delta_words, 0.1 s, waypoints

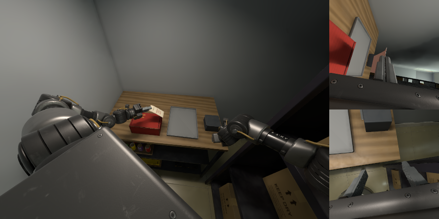R 343 629 354, 27 88 39, 96 -27 -6, 80. L -106 583 573, 81 21 55, 28 -96 -4, 0. Base. Head 40 46. Camera 814, 0 72 69, 100 0 0

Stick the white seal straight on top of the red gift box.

R away 1 L left 46 down 1 tipright 1 B500500500 E495500
